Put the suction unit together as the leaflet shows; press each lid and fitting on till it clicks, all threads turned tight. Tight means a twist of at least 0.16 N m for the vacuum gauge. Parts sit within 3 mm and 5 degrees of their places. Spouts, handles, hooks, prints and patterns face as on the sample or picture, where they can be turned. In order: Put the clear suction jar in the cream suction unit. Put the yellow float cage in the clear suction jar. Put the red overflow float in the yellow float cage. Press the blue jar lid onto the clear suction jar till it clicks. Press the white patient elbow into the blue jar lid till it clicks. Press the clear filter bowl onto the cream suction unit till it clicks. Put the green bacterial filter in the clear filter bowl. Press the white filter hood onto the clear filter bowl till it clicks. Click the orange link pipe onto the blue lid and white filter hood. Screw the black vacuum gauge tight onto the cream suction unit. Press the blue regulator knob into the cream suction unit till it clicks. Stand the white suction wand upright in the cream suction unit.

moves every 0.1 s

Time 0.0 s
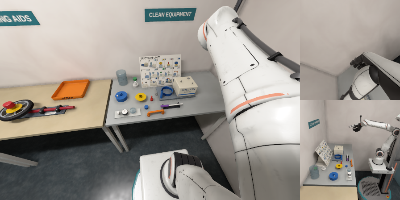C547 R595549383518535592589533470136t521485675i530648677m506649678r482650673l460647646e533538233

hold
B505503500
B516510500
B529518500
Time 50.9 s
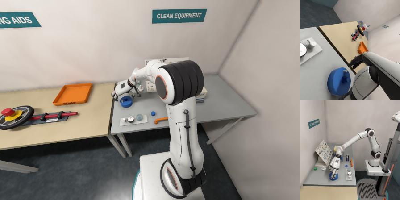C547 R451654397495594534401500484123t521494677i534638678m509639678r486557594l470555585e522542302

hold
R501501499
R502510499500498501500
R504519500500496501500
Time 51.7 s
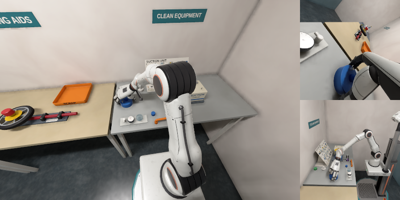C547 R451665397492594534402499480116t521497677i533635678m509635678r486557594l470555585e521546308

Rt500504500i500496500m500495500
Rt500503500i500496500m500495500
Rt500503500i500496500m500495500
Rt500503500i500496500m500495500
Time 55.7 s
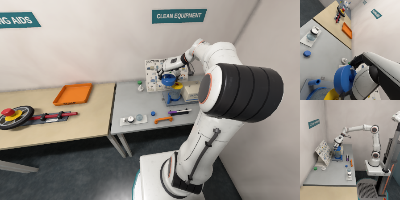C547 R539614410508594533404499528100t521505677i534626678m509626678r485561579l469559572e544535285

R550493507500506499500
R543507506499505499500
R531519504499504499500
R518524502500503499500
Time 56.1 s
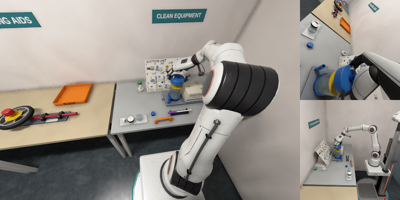C547 R557616412511594531406499535100t521505677i534626678m509626678r485561579l469559572e548536290

R506522500
R499513499
R499505498
hold
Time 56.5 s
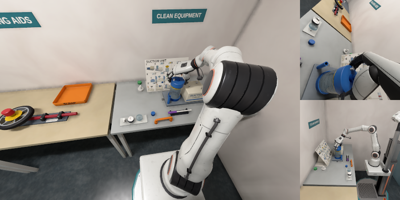C547 R559622412512594532407500536100t521505677i534626678m509626678r485561579l469559572e549537291

hold
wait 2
R499499500
hold
R499499499
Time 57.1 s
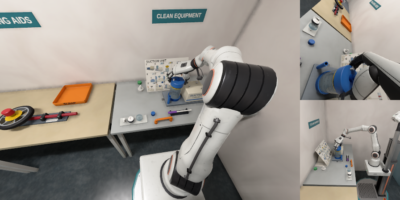C547 R559622413512594532407500536100t521505677i534626678m509626678r485561579l469559572e549537291

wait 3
R500500499
R500502499
R500504499
R500504499
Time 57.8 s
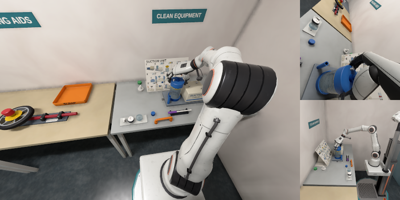C547 R559624413512594532407500536100t521505677i534626678m509626678r485561579l469559572e549537291

R500503499
R500503499
R499504498
R499504498
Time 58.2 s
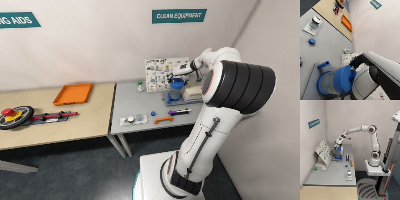C547 R558626413512594532407500536100t521505677i534626678m509626678r485561579l469559572e549537292

R500503499
R500504499
R500504499
R500503499
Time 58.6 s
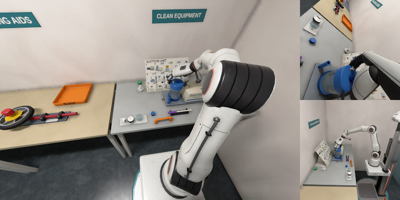C547 R558627413512594532407500536100t521505677i534626678m509625678r485561579l469559572e549537292

R500499499
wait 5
Rt504543496i498478499m500479497r500501500
R500502499t504552493i498474498m500475496
R500505499t504553492i498473498m500474496
R500507499
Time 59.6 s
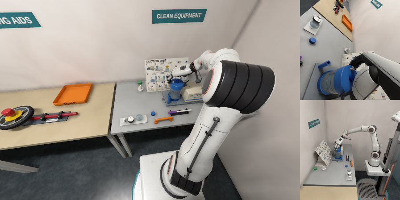C547 R558628413512594532407500536099t521505677i534626678m509625678r486561579l469559572e549537292

R500510499499500500500
R500512499
R500514499
R500514499t504554493i498474499
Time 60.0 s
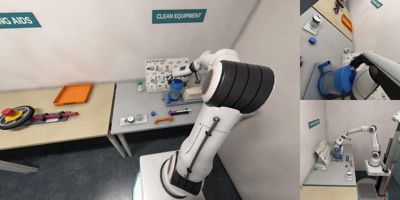C547 R558628413512594532407499536099t520505677i533625678m508625677r486561579l469559572e549537293

hold
hold
R501508500
R501503500t504541497i499481500m500481498
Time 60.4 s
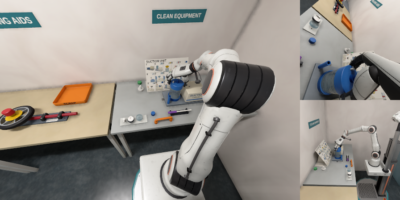C547 R558628413512594532407499536099t519505677i533626678m508625677r486561579l469559572e549537292

R500501500t501514500i500493500m500493499
Rt499499500i499500500m500500501
R500501499t499499500i500501500m500501500
Rt499499500i500502500m500502500
Rt500499500i500502500m500502500
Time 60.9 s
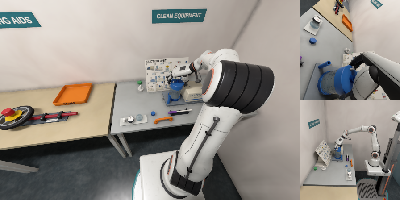C547 R558628412512594531407500536105t519502676i533628678m508627678r486561579l469559572e549537292

Rt500496500i500506500m500506500r500499502l500499502
Rt501492500i500510500m500510500
Rt502495500i500508500r500497508l500499506
Rm501504500r500498505l502496506
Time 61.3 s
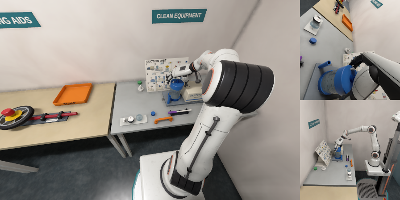C547 R558628412512594531407500536121t520495676i533637678m508636678r486559583l468558575e549537292

R500497499r500496506l501498508
R500490499r500499507l501499505
R500480499t501504500i500497500m500497500r500500507l501500505
R499470498t501509500i500491500m500491500r500501505
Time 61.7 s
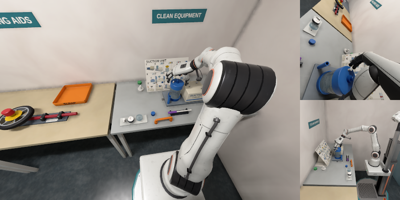C547 R558623412512594531407500536116t521498676i533636678m509635678r486557593l470556584e549537291

R494465496500501500500t500513500i500488500m500488500
R479475487499505501500t500513500i500488500m500488500
R463491477498508502500t500512500i500488500m500488500
R455502472498509503500t500512500i501488500m500488500
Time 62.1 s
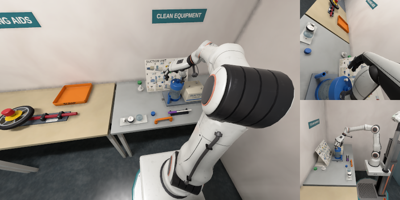C547 R547615406513595528410499544085t521514676i533620678m509619678r486557594l470555584e544534282

R454507472498510503500t500510500i500488500m500488500
R456511473498511503500t500510500i500488500m500488500
R457512473497512504500t500509500i500488500m500488500
R456513472497512504500t500509500i500488500m500488500
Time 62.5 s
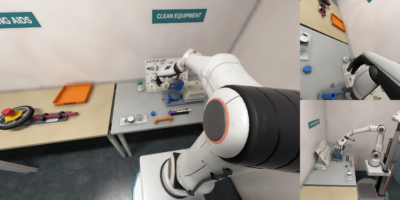C547 R528620394513597522419497559057t521526676i534604678m509604678r486557594l470555585e539532267

R457514473497512504500t500509500i500489500m500489500
R457515474497513504500t500509500i500495500m500495500
R459515475498513504500t500499500i500499500m500499500
R462515476498513505500t501511498i499493499m500494498r500500498l500500498
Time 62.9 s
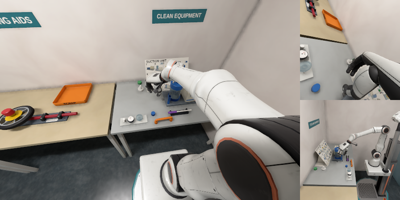C547 R510627383512598516432496574043t521533677i534597678m509597678r486557594l470555584e540533255

R464514478498512505500t500501500i500498500m500498500r499500500l500500501
R467513480498511504500t500504500r500500501l500500501
R470512482498510503500t500506499i500498499m500498499r500501500l501500500
R471512482497509504500t502521494i499490497m499490496r500500496l501500496
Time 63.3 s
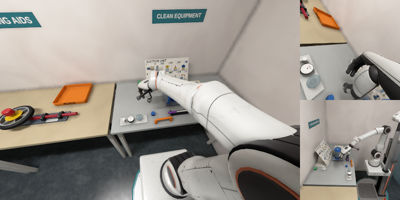C547 R496633374510599512446495584031t522541675i533592677m509593677r486557593l470555584e544533251

R473511483497509504500t500501500i500499500m500499500r500500499l501500500
R472512483498509503500t499493502i501505501m500505502r500500501l500500501
R472513482498509503500
R471514482498509503500
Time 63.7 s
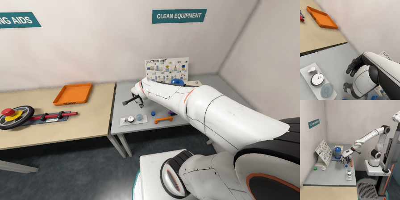C547 R485638367507599508456496590034t521539676i534594678m509594677r486557593l470555584e546533252

R470515481498510503500
R469516480497510503500
R465518478497510504500
R462521477498510504500
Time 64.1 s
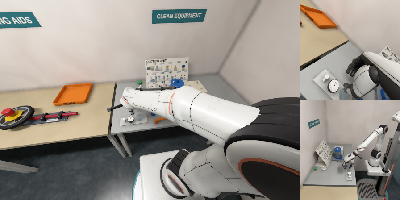C547 R469646357503600503472498596036t521538676i534595678m509595678r486557593l470555584e545533259

R463522478498509503500
R468521481498508503500
R476519485498506503500
R484515489498504502500
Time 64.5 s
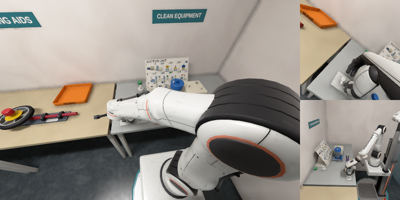C547 R456655349501600501482499598036t521538676i534595678m509595678r486557593l470555584e537532267

R492509494
hold
R501499500500500501500
hold
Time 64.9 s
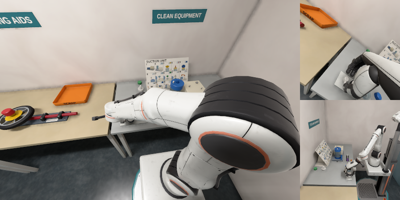C547 R454656348500600501484499599036t521538676i534595678m509595678r486557593l470555584e534532268

hold
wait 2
R502500500
R503500501
hold
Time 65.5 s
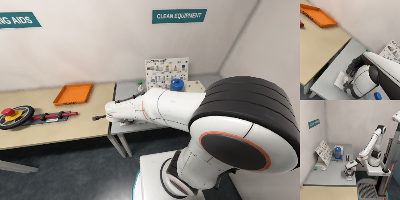C547 R455656349500600500483500599036t521538676i534595678m509595678r486557593l470555584e534532268

hold
hold
R500506499
R500513498
R501515498
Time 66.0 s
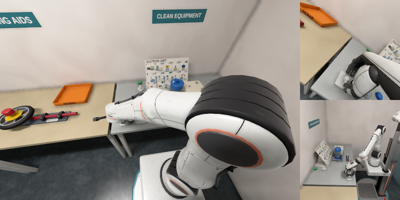C547 R455659348500600500484500599036t521538676i534595678m509595678r486557593l470555584e533532269

R501511499t500503500i500499500m500498500
R501507500t500505500i500497500m500495500
R501504500500500501500t500505500
Rt500504500i500496500m500495500
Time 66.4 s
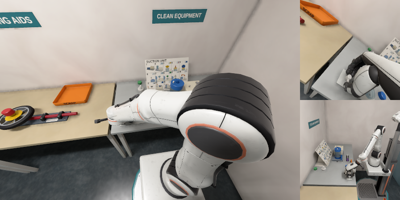C547 R455663348500600500483500599029t521542676i534593678m509591678r486557593l470555584e531533271

Rt500503500i500496500m500495500
Rt500503500m500495500
R501500500t500499500i500496500m500501500
Ri500496501
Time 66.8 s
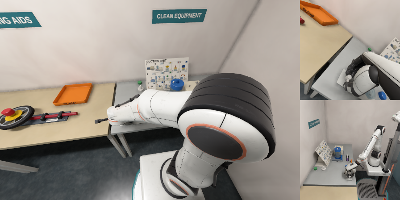C547 R455663348499600500483499599024t521543677i534589678m509588678r486557593l470555584e531533271

hold
Ri500495500
Ri500493500
Rt500503499i499497499m500498499
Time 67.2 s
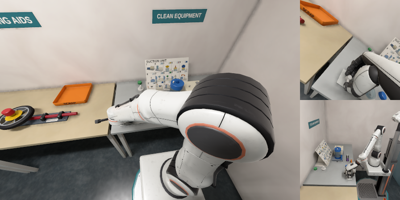C547 R455663348499600500483500599024t521542677i534584679m509590678r486557593l470555584e531533271

Rt501508499i499498499m500497499r500500498l500500498
R501498500r500500496l501500496
R501489500r500500496l501501496
R502479500t500506498i500497499m500496499r500500496l501501496
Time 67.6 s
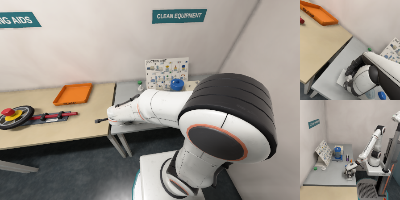C547 R455662348499600500484500599022t522544677i534584678m509590678r486557590l470556581e532533270

R505468503t500507498i499496499r500500496l501501496
R510462506t500508497m500495498r500501496
R518457512t500509498r500501496l500501497
R527458517t500510498i499496499m500494498r500501496l500501497
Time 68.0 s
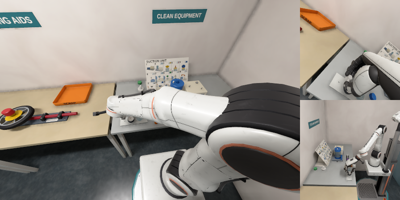C547 R459647351499600501483499599021t522544676i533583678m509590678r486558585l470557577e541532263

R534461521500499499500t500511497i499495498r499501496l500501497
R537466523m500493498r499501497l500501497
R540471525r499501497
R541474526r500502498l500501498
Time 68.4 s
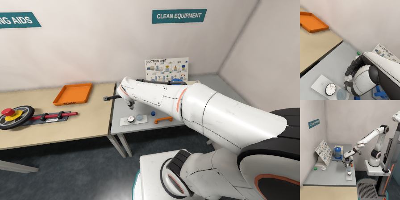C547 R474632361499600500482500598020t521545676i533583678m509590678r486559581l469559573e548533254

R542476527
R543479527
R544481528r499502499
R544483527
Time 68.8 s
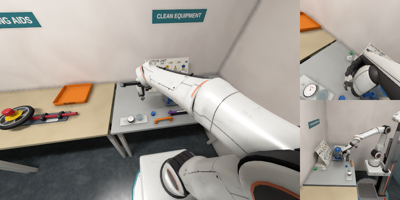C547 R492622373499600500482500598020t521545676i533583678m509590678r486560580l469559572e546534250

R545484528
R545485528501499499500
R546486529
R546488529
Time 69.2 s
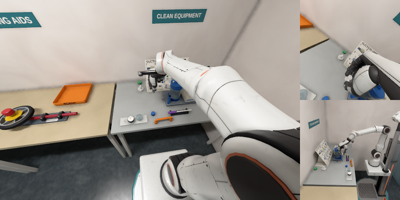C547 R511616385499600500481500598020t521545676i533583678m509590678r485561579l469559572e541533253

R546489529
R546490529
R546492528500500499500
R546493528
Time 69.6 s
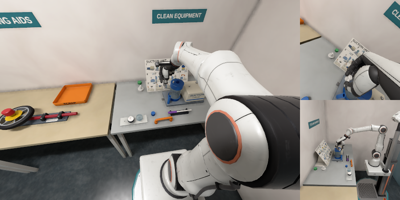C547 R529612396499600500481500598020t521545676i533583678m509590678r485561579l469559572e539532264

R542495526
R539498524
R531503519
R522505513i500496499m499492497
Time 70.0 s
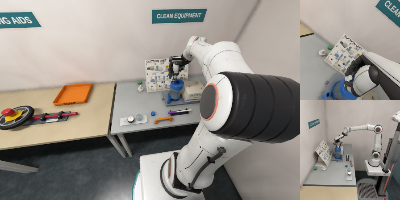C547 R547611408499600499481500598020t521545676i533583678m509590678r485561579l469559572e541533276

R511504506
R503501501
Rt500509498i499498499m500493497
Rt500507499i499500500m500494497
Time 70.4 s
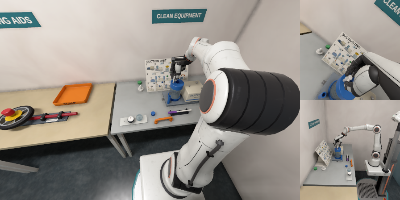C547 R550612410500600500481500598019t521545676i534581678m508590678r485561579l469559572e542533278

hold
hold
hold
R499499498
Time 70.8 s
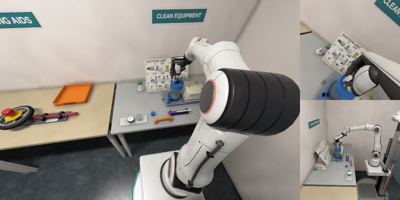C547 R550612410500600500481500598020t521545677i533582678m508590678r485561579l469559572e541533278

hold
hold
hold
R500500499500499500500
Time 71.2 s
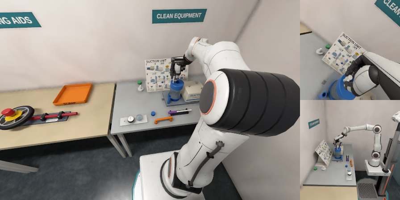C547 R550612410500600500481500598020t521545677i533582678m508590678r485561579l469559572e541533278

R500501499500497500500
R499501499500495500500
R499501498500495500500t499507498
R500502498500497500500
